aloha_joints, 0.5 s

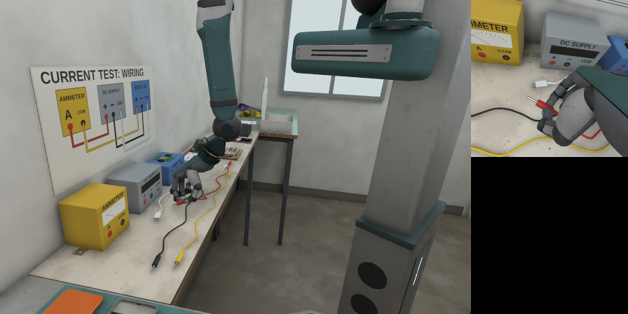R joints -49 79 111 -40 48, 319 347 47, -29 35 -89, 95 18 -24, 0, tips 18 36 106, 19 55 108, 7 45 63. Torso joints 916. Base. Camera -238 698 412, 68 -65 -33, -68 -73 4
[-0.848, 1.372, 1.929, -0.699, 0.842, 0.00, 0.018, 0.036, 0.106, 0.019, 0.055, 0.108, 0.007, 0.045, 0.063, 0.916, 0.000, 0.000, 0.000]

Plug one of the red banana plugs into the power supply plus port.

[-0.823, 1.344, 1.861, -0.468, 1.186, 0.00, 0.019, 0.042, 0.103, 0.020, 0.049, 0.104, 0.007, 0.044, 0.064, 0.916, 0.000, 0.000, 0.000]
